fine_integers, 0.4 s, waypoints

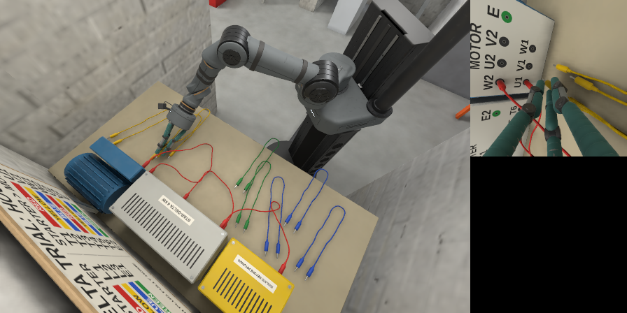R 761 53 57, 69 45 -57, 24 -88 -41, 15. Base. Camera 586 518 831, -13 -43 -90, -97 25 3
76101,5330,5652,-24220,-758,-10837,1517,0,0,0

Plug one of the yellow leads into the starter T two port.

71012,9316,20663,-22460,-859,-12267,0,1,-1,0
